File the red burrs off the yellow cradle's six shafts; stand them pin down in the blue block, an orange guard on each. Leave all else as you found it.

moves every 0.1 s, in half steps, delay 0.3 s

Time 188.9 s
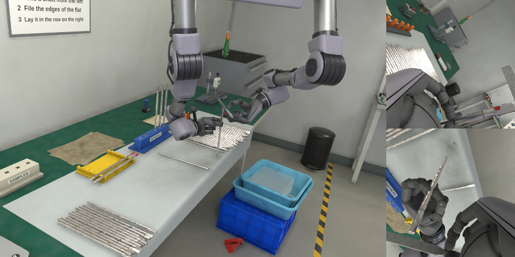C522 R542598546402491482493599488000t515534609i521552610m505545562r488543555l472540551e602538483 L545618563598496518517476404000t515463608i521447609m505455563r488457555l472460551e500547488

R501524508494502501500
R501544514489504502500 L500508498
R505534519
R508512514
R515502486
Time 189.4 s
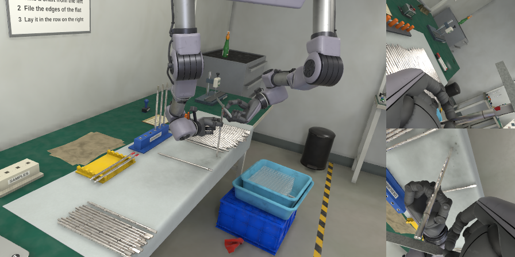C522 R542601547402490484492599485000t515534609i521552610m505545562r488543555l472540551e602539485 L545618563598496518517476405000t515463608i521447609m505455563r488457555l472460551e500547488

R522504457
R526508438
R522506445 L499506496
R506500491
R488496534
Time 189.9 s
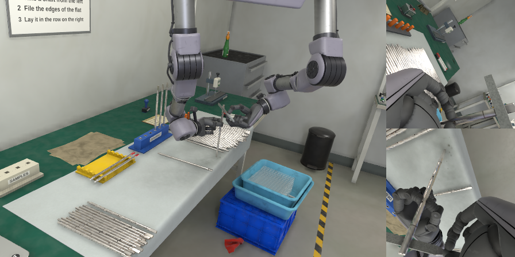C522 R546604544402489484492598483000t515534609i521552610m505545562r488543555l472540551e605540487 L545619563598496518517476404000t515463608i521447609m505455563r488457555l472460551e500547489

R477494561
R478494555
R496498513
R514504468
R526508438
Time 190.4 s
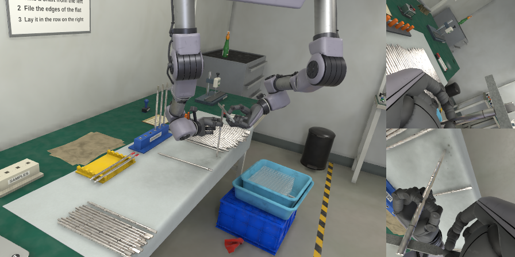C522 R544604547402489484492598484000t515534609i521552610m505545562r488543555l472540551e605540487 L545618563598496518517476404000t515463608i521447609m505455563r488457555l472460551e500547489

R522506443
R503502474 Lt503486494i499514488
R482496507
R475484526500500498500
R481474529501500494500
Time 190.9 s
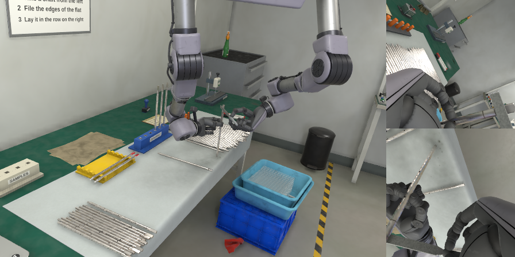C522 R547605539402489484492598483000t515534609i521552610m505545562r488543555l472540551e607537483 L545618563598496518517476404000t515463608i521447609m505455563r488457555l472460551e500547489

R487468526501502492500
R487468526503502494500
R491480517
hold
hold
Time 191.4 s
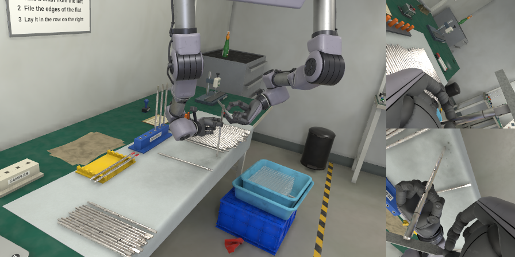C522 R543600545401493485496599484000t515534609i521552610m505545562r488543555l472540551e601538483 L545618563598496518517476404000t515463608i521447609m505455563r488457555l472460551e500547489

hold
R505502495506500503500t505517490i499486490 Lt502488495i499513489
R512502490513500504500t505516490i499487491 L501504496t502489496i499512490
R519504485523502508500t505515491i499488492 L501492496t502490496
R522504482528504513500 L494476499498498500500t502491497i499511491
R524504480532504514500t504514492i499489492 L470462507501492492500
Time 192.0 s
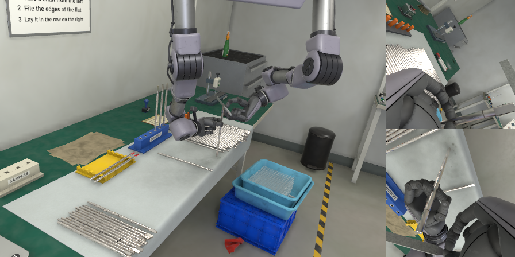C522 R542598546401493485495599487000t515534609i521552610m505545562r488543555l472540551e600538483 L545618563598496518517476404000t515463608i521447609m505455563r488457555l472460551e500547489

R524504482532504514500 L441460514504488487500
R519504483532502514500 L413464519505484483500i499510491
R522504482530502514500i499489493 L402468523503480482500t503492497
R522504482530504514500 L400474525501480482500
R524504480530504514500 L396476524497482483500i499510492
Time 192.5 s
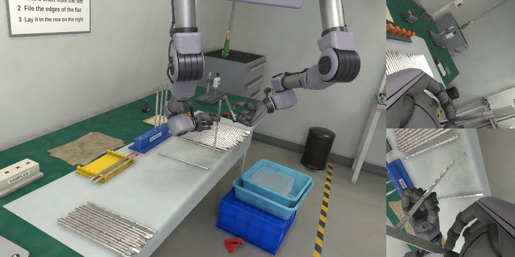C522 R547599542402487485485598511000t516534609i521552610m505545562r488543555l472540551e610534478 L539612564597492523520475405000t514463608i521447609m505455563r488457555l472460551e499547482

R519504483528502511500 L394476522493484482500
R517504487525502511500 L397476520489484484500
R512504490517502507500 L396476522485486483500
R507502493509502504500 L398476522481486482500
R502500498504500503500 L398474526477486484500
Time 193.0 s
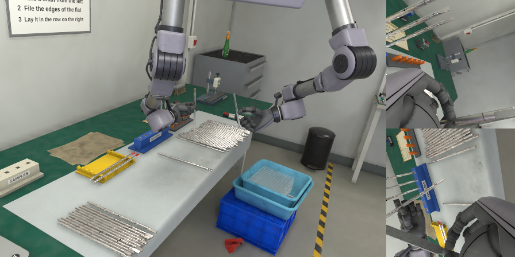C522 R553599537404480482474589537000t516534609i521552610m505545562r488543555l472540551e619530477 L512604570590478538531471410000t514463608i521447608m505455563r488457555l472460551e485547479

R502500500t503513493 L399474529472484485500
L403478529474482487500
L409482530476480487500
L419490530483482493500
L429498532488484498500
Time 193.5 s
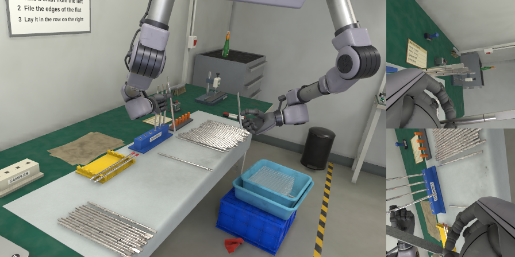C522 R555600536404477481471584545000t516534609i521552610m505545562r488543555l472540551e622530478 L485598577581475553536450421000t514463608i521447608m505455563r488457555l472460551e471544474

L442508530493486503500
L453514526495488505500
L468520519497492506500
L479522513499496504500
L491518506
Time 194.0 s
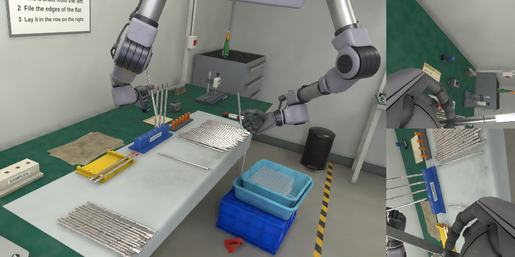C522 R555600536404477481471584545000t516534609i521552610m505545562r488543555l472540551e622530478 L464596586571479568544438435000t514463608i521447608m505455563r488457555l472460551e461542475

L497512504
L502508498
hold
L500500500
hold
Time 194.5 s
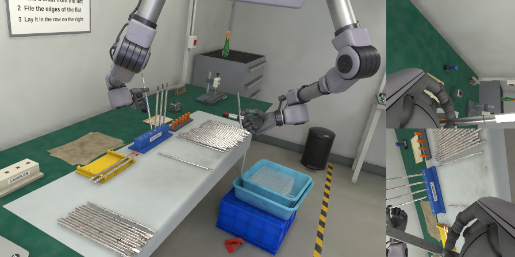C522 R555600536404477481471584545000t516534609i521552610m505545562r488543555l472540551e622530478 L459601589569482570548439437000t514463608i521447608m505455563r488457555l472460551e460543480

hold
hold
Lt504492497
hold
L500500502
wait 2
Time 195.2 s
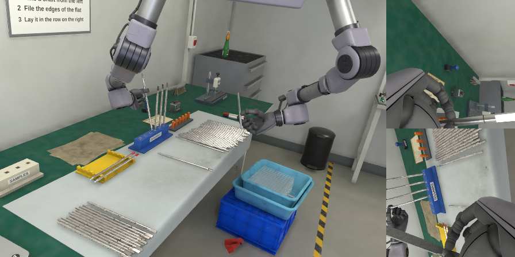C522 R555600536404477481471584545000t516534609i521552610m505545562r488543555l472540551e622530478 L459601589569482570548438437000t514463608i521447608m505455563r488457555l472460551e460543481

hold
L493504503
L489508504
L489512504
L496512501
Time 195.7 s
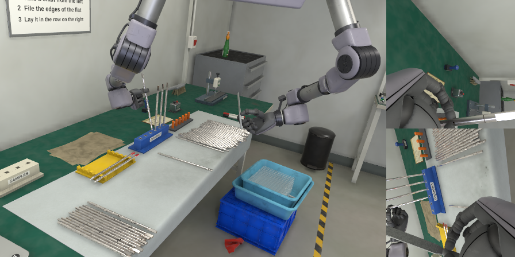C522 R555600536404477481471584545000t516534609i521552610m505545562r488543555l472540551e622530478 L459601589569482570548438437000t514463608i521447608m505455563r488457555l472460551e460543481

L498512502
L500510502
L500510500
L502510498
L502506500
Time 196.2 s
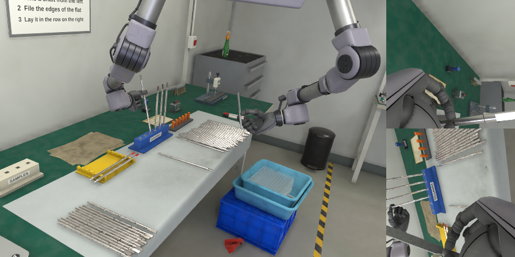C522 R555600536404477481471584545000t516534609i521552610m505545562r488543555l472540551e622530478 L457604590569482570548438437000t514463608i521447608m505455563r488457555l472460551e459543484

hold
hold
L498500500
L500500500
L506502499
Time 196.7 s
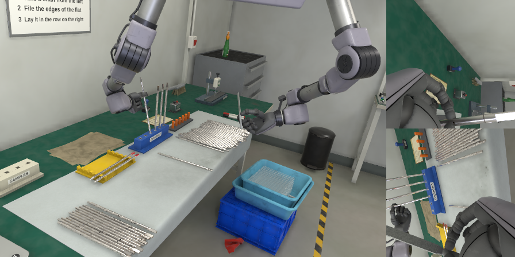C522 R555600536404477481471584545000t516534609i521552610m505545562r488543555l472540551e622530478 L457606590569482570548438437000t514463608i521447608m505455563r488457555l472460551e460544486

L513504498500500502500
L515506497501500504500
L513506494501500504500
L516506493503500507500
L522504490504500509500t504491497
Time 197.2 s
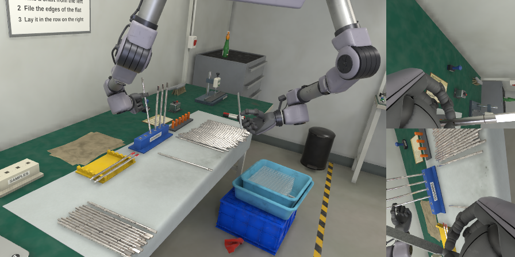C522 R555600536404477481471584545000t516534609i521552610m505545562r488543555l472540551e622530478 L459606589569482570548439437000t514463608i521447608m505455563r488457555l472460551e460544486

L531508487504500511500
L533512486504500513500
L529522487504500513500
L520532489504500509500
L511532494503500505500
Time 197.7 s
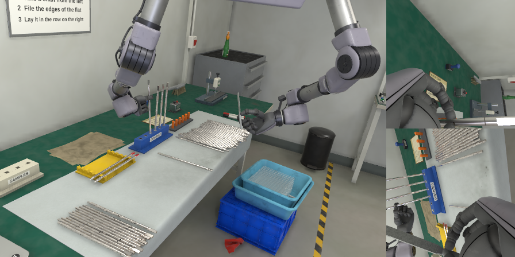C522 R555600536404477481471584545000t516534609i521552610m505545562r488543555l472540551e622530478 L465608587570486570553445435000t514463608i521447608m505455563r488457555l472460551e463545484

R500500500 L504520501502500502500
L500510500
hold
hold
L500500500
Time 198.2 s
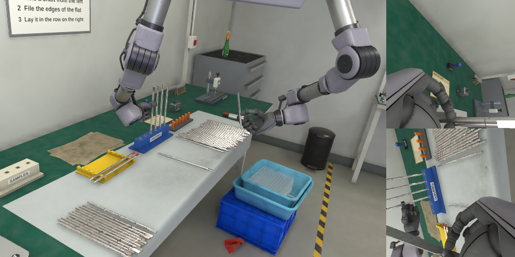C522 R555600536404477481471584545000t516534609i521552610m505545562r488543555l472540551e622530478 L469614585571488570556450434000t514463608i521447609m505455563r488457555l472460551e466546488

hold
hold
hold
hold
hold
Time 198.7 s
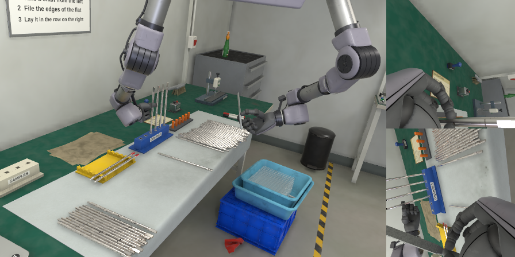C522 R555600536404477481471584545000t516534609i521552610m505545562r488543555l472540551e622530478 L468615585571488570556450434000t514463608i521447609m505455563r488457555l472460551e466546489

hold
R500500500495496495500 L500500500500498498500t505492497i500509494
R500500500489492492500 L500502500503498496500t502496499i500504497
R500500500482490487500 L500502500503498496500t500501500i500500499
R500502500477488484500 L500502498503498496500i500499500
R500502498473486481500 L495502493t500501500
R500500500473486481500 L488504488t500501500i500499500
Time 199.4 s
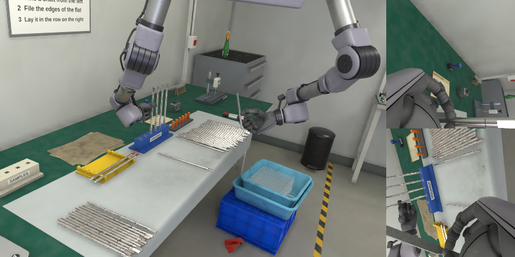C522 R555600535404479479472587541000t516534609i521552610m505545562r488543555l472540551e622530478 L468615585570487570556450434000t514463608i521447609m505455563r488457555l472460551e466546489

R498500500473484481500 L476506475498500502500t500502500i500498500
R498502500475484481500 L468512462493500503500t501506501i501493500m500500502r500501502l500501501
R498502500475484481500 L470522454484504509500t501506500i501492501m500501506r500501505l500501504
R500502500473486481500t502512493 L478528453475506516500t501504500m500502507r500501506
R502502502473486481500 L482528454470506519500m500501507r500501505l500501505
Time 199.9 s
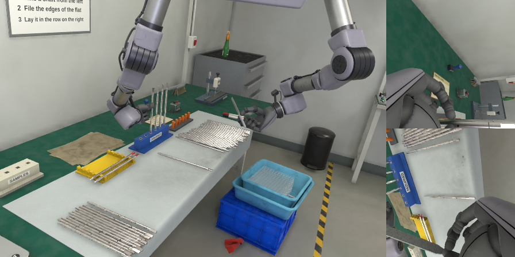C522 R555601535405489472484597517000t516534609i521552610m505545562r488543555l472540551e618532478 L466615583569485571556450435000t514465608i522445609m505455563r488457555l472460551e464545489

R500502502475486481500 L483526448468506519500m500500505r500501505l500501504
R498502500479486484500 L483524448470506519500m500499504r500501504l500501504
R498500500480488486500 L485524447470506519500r500501504l500501503
R500500500486492489500 L487524447468508521500
R500500500491494494500 L486522453468508521500
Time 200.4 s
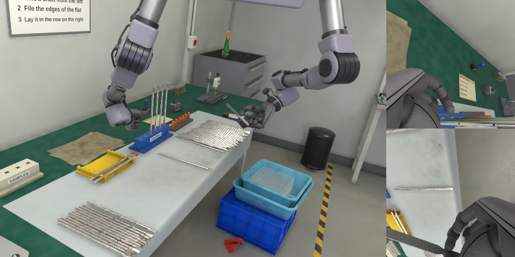C522 R555602535408498461501600492000t516534609i521552610m505545562r488543555l472540551e611536483 L460623570573510568560444443009t515471609i522437610m505457572r489459562l473461556e462543476

L487520459470506519500
R500500502498498500500 L488522463470506519500
L490524466468506521500
L491524470468506521500
L490524474470506521500
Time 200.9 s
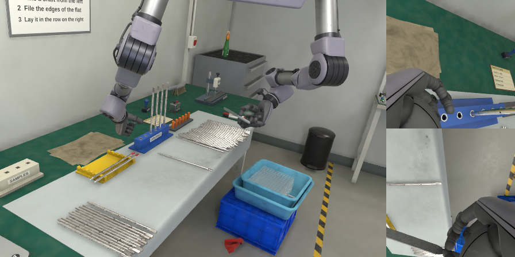C522 R555602535411500455509598482000t516534609i521552610m505545562r488543555l472540551e606539487 L456630557573539556567441455009t515471609i522437610m505456574r489460566l473462559e466540466

L492526474470506519500
L492526474468504521500
L492526476468504521500
L492524476468506521500
L492522476468508521500
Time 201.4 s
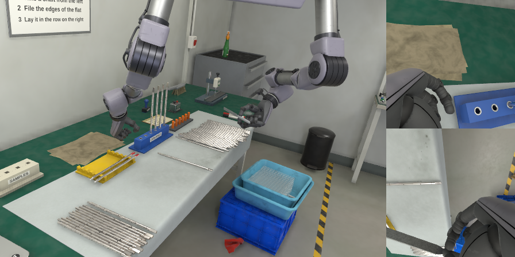C522 R555602534411500455509598481000t516534609i521552610m505545562r488543555l472540551e606539487 L453637548566565538575443467009t515471609i522437610m505456574r489460566l473462559e473542465

L494518477468508521500
L494516479468506519500
L494514479468506519500
L495510481468506519500
L497506483470506517500
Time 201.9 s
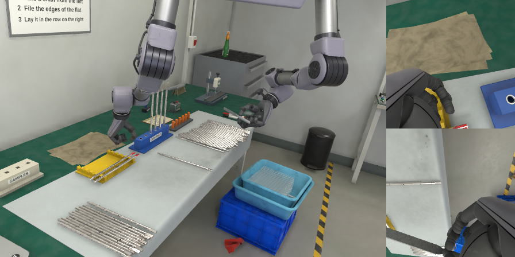C522 R555602534411500455509598481000t516534609i521552610m505545562r488543555l472540551e606539487 L450643540552585511584451479009t515471609i522437610m505456574r489460566l473462559e481545471

L496504487475506516500
L497502491482504511500
L499500494489502506500
L499500496495502503500
hold
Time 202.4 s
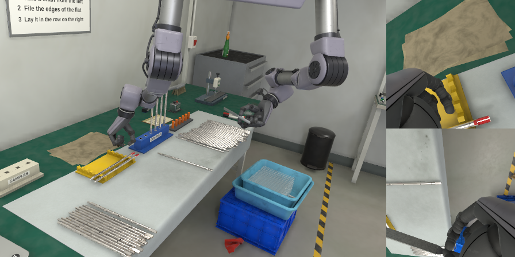C522 R555602534411500455509598481000t516534609i521552610m505545562r488543555l472540551e606539487 L448646535540591488590459486009t515471609i522437610m505456574r489460566l473462559e484546477

hold
hold
L497510493t501499500
L493524484t501497499i500503499r500500499
L490538476t501499500i500502500r500500499
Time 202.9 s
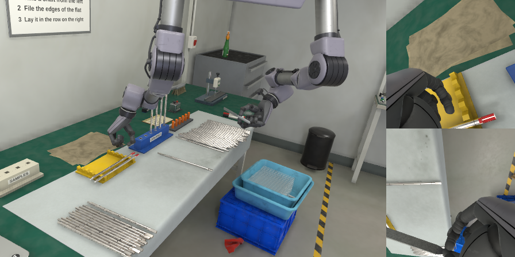C522 R555602534411500455509598481000t516534609i521552610m505545562r488543555l472540551e606539487 L448646534537591483591461487009t515471609i522437610m505456574r489460566l473462559e485547478

L489544472t500498499i500502499r500500499
L496540479t501495498i500505498m500500498r500500499l500500498
L502532486t500501500i500500501m500500501r500500501l500500501
L507522495t500498499i500503499m500500499r500499500l500500499
L507516495t499501501i500498501m500500501r500500501l500500501
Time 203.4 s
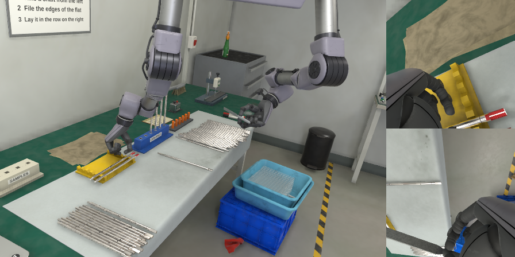C522 R555602535411500455509598481000t516534609i521552610m505545562r488543555l472540551e606539487 L446654529537591483591461487006t516469608i522439609m505456574r489460565l473462559e484547480

L504510499
L502504500t500501501i500498501
hold
Li500498501
Lt500498500i500500501
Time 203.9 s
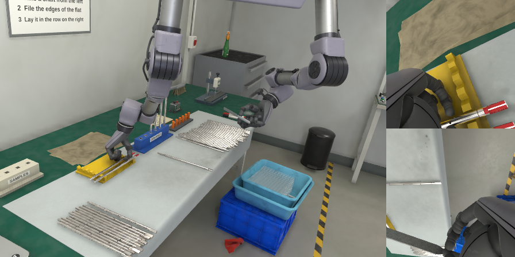C522 R555602534411500455509598481000t516534609i521552610m505545562r488543555l472540551e606539487 L447658528537591483591461487004t515467608i522441609m505456574r489460566l473462559e484548483

Lt500495500i500504501
hold
Lt500501500i500505500
Lt500502500i500505500
L498500500i500505500
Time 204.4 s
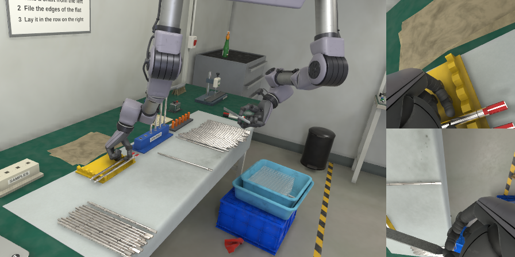C522 R555602535411500455509598481000t516534609i521552610m505545562r488543555l472540551e606539487 L448658528537591483591461487001t516465608i522443610m505456574r489460566l473462559e484548483

Lt500499500i500501500
Lt501492497i500505496m500500499r500500499l500500499
Lt502486494i499510492m500500497r500500497l500500497
Lt503483491i499514489
Lm500500497r500500497
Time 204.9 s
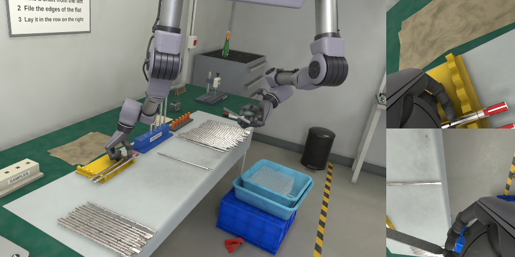C522 R555602535411500455509598481000t516534609i521552610m505545562r488543555l472540551e606539487 L447658528537591483591461487001t515467609i521447610m505456574r489460566l473462559e484548483

Lt503484492i499514491m500500497r500500497l500500498
L500498500m500500497l500500498
L500488500m500500497r500500497l500500498
L500478500m500500497r500499497l500499498
L500468500
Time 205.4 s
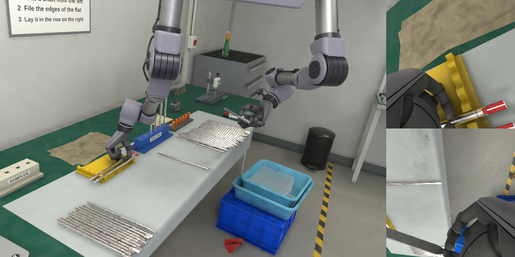C522 R555602534411500455509598481000t516534609i521552610m505545562r488543555l472540551e606539487 L448658528537591483591461487000t515464607i521448609m505456569r489460561l473462556e484548483

L506460503503502496500m500500497r500499497l500499498
L521440508512504490500
L538424513522508482500
L554420518525510476500i499514490m500499498r500499499l500499498
L561428523523510474500
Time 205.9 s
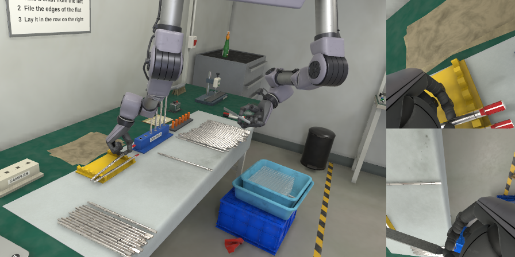C522 R555602535411500455509598481000t516534609i521552610m505545562r488543555l472540551e606539487 L449651528538591484590460486000t514463607i521448609m505456565r488459557l473461553e485547477

L568436529523510472500
L572446531524512470500
L571454533524512470500
R500500500 L571458535522510469500
L572460538522510467500
